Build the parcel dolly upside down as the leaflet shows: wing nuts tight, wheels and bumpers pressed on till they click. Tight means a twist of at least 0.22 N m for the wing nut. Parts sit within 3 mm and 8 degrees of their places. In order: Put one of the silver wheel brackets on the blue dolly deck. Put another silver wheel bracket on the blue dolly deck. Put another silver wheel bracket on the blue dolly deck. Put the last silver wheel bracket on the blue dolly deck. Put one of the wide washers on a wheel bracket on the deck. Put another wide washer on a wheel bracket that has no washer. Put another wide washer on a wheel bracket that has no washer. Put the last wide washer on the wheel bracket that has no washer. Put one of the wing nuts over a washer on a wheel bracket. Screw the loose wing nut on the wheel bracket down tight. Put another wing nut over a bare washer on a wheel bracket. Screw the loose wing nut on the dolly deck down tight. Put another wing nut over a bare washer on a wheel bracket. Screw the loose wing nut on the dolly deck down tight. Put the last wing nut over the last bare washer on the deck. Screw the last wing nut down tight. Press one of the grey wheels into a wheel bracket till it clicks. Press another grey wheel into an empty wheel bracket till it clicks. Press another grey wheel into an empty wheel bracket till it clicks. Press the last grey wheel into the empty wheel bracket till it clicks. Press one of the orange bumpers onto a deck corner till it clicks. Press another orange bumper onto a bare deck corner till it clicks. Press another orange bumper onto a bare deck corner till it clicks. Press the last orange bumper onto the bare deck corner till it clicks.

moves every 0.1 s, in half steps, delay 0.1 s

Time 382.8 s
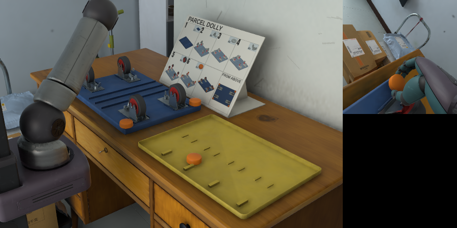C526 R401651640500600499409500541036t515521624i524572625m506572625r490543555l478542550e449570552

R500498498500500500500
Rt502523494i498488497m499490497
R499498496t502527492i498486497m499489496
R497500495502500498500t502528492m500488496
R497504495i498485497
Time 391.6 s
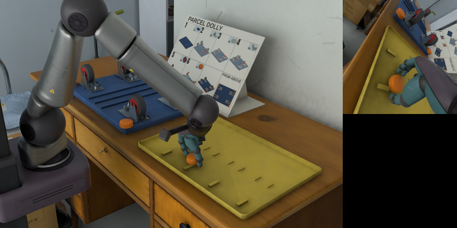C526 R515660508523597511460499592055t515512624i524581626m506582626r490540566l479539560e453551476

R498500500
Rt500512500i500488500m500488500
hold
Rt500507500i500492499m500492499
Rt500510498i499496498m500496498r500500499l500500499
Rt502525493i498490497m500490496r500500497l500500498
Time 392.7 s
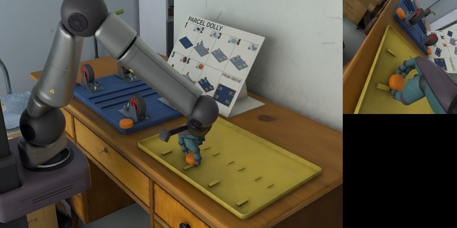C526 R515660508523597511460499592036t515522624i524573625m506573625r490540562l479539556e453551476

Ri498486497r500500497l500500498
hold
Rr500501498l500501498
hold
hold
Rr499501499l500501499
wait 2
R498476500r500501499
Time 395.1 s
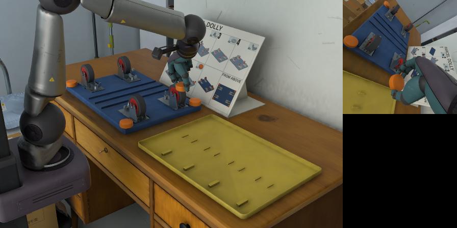C526 R508623557522597511455501589036t515522624i524573625m506572625r490543556l478541551e437543492

R467498643t503534488i498482496m499483494
R465498643502494498500
R461498640i497482495
R459498640502494500500t503533489
R455498639t503531489i497483495m500484494
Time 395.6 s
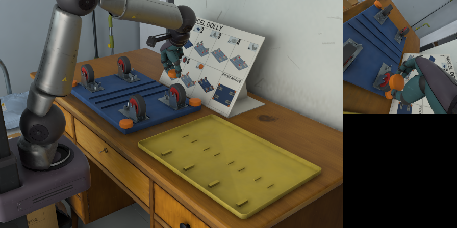C526 R501624585522597512452501588035t515522624i524573626m505572625r490543556l478541551e445545498

R453500637502496500500t503531490
R449500636500496500500t502530490i498484496m501485495
R447498636500494500500m501486495
R443498636
R442498633502494500500t502527492i498486497m500487496
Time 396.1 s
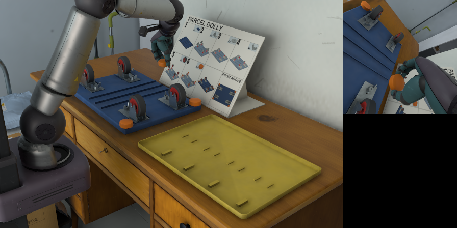C526 R492624613521597512449501586035t515522624i524573625m506572625r490543556l478541551e453550510

R440500631t502522494i499488498m500489497
R436500631502496498500t502525493i498487497m500487496
R434500630502496498500t502528491i498485496m500486495
R432502628500494498500t502529491i498484496m499485495
R430506628500494500500t502530490
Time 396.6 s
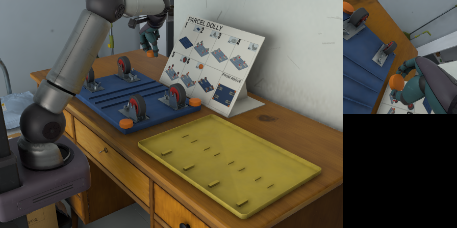C526 R480624640521597513446500584036t515522624i524573625m506572625r490543556l478541551e456557528

R431512626t503532489i498483496m500484494
R431524624502496500500
R433536620502496498500t503531489
R438552615502494500500
R443570605
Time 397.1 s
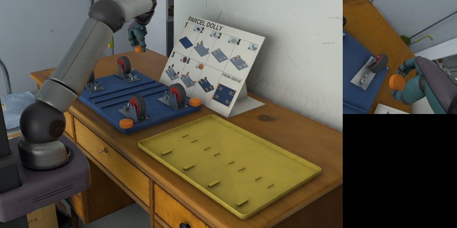C526 R467628665520597513443501582035t515522624i525573625m506572625r490543556l478541551e453570550

R452590588502496500500
R461604567
R474600543t503530490i497484496
R487586522
R493556509t502523494i498488497m500488496r500500499l500501499
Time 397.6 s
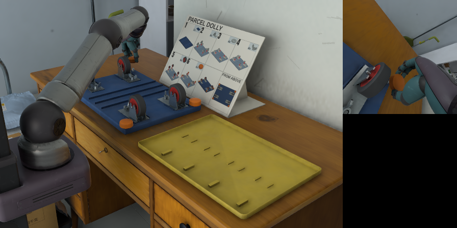C526 R458646681520597514442500581035t515522624i524573625m506572625r490543556l478541551e449588566

R498530502t502521495m500489497
Ri498489498
hold
Rt503523494i498489498
Rt503524493i498487497m499488496
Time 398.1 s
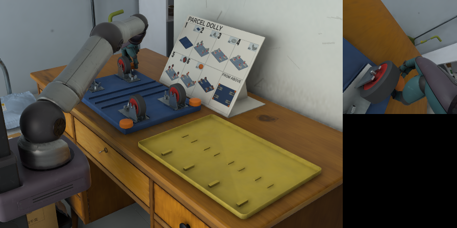C526 R458652682520597514441500581036t515522624i524573626m506572626r490543555l478542550e449591568

Rt503525493
Rt502526493i498486497m500487496
Rl500500501
R501496494
hold
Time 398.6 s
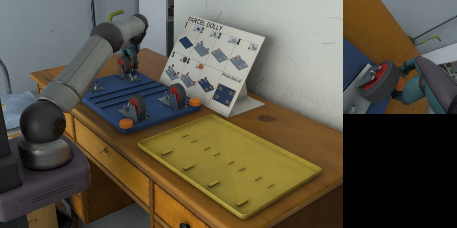C526 R458652682520597514442500581036t516522624i524573626m506572625r490543555l478542551e449591568

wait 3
R498498498
R498498498502500502500
R498502498
R498508498
R498516498
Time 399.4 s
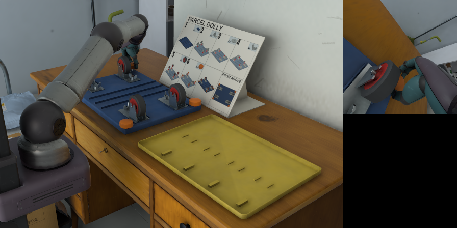C526 R458652681519597515442499581036t516522624i524573626m506572625r490543555l478542551e450591567

R498522498t501526493
R499530496
R501534496
R499536496
R499542496t502529491i499485497m500485495
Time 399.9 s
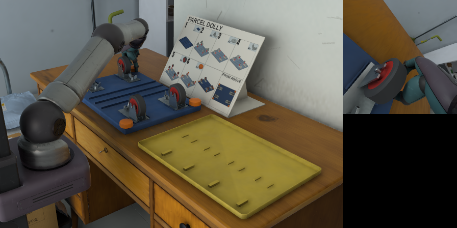C526 R458656682519597516442498581036t515522624i524573626m506572626r490543555l478542551e451592567

R501542496t503533489i498483496m500484494
R501536496t505536487i498481495m500482493
R501520496
R501502496
R501494496498498502500t505536487
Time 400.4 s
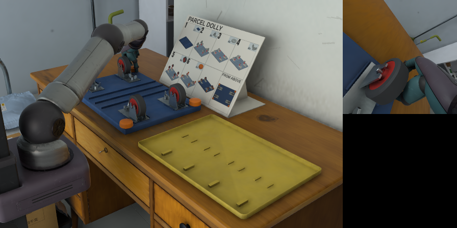C526 R458656681519597516442498582035t514522624i524572625m506572625r490543555l478542551e450592568

R499488496
R499488496t504534488i498483495m500483494
Rt503532489i498484496m500484494
Rt503530490m500485494
Rt503529491i497485497
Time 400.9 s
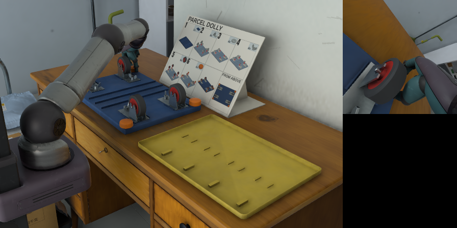C526 R458656682519597515442499581035t515522624i525572625m506572625r490543555l478542551e451592567

Rt503528491m500485495
hold
Rt502521494i499489497m500489496
R499488496t501507499i500496499m500496499
Rt500499500i500501500m500501500
R498486498t500497500i500503500m500503500
R498488498t500495500i500505500m500504500
Rt500491500i499508500m500508499r500498504l501498503
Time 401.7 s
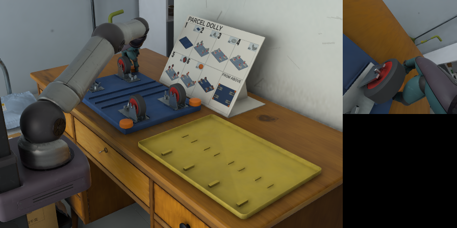C526 R458655681519597515442499581042t515519624i524576626m506576626r490543555l478542551e451591567

Rt500493500i499504500m500504499r500499503l501497504
Rt500497500r500498506l500499503
Rl501498503
R501494496l501498503
R501474496r500500502l501499503
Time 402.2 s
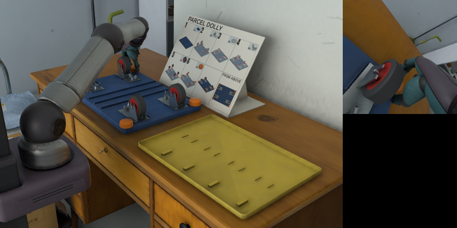C526 R458654681519597515442499581053t514513624i524581626m506581625r490540562l479539556e450591567

R501446496r500500502
R499410494r500500502
R497382490t500494500i500506500m500506500r500500502l500500501
R496362481t500487500i500513500m500514500r500500502
R494358471l500501501
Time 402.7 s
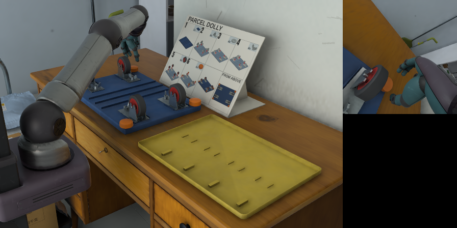C526 R458640681519597515441498581060t514509624i524585626m506584625r490540565l479538559e449588566

R490360452
R485370433
R480396407
R473426385
R469458369
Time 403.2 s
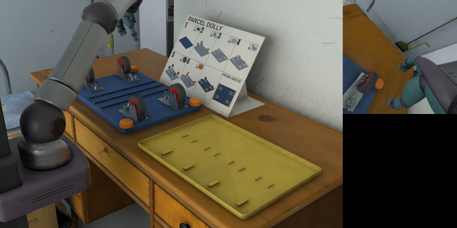C526 R455616670519597515442498581080t514500624i524594626m506594625r490540566l479539559e447574557

R468480364
R472494377
R477498402
R487500436
R492500467
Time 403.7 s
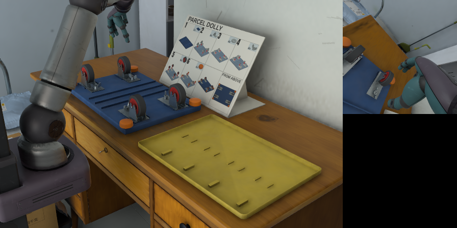C526 R450612647519597516442498581080t514500624i524594626m506594625r490540566l479539559e444554533

hold
hold
hold
hold
hold
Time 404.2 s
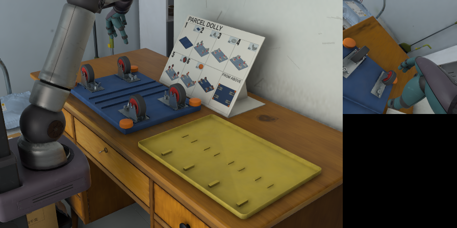C526 R450612644519597515442499581080t514500624i524594626m506594625r490540566l479539559e443552530

hold
hold
hold
hold
hold
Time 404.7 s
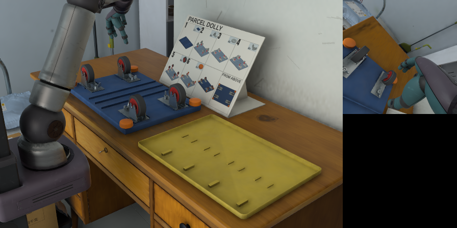C526 R450612644519597515442499581080t514500624i524594626m506594625r490540566l479539559e443552530

done
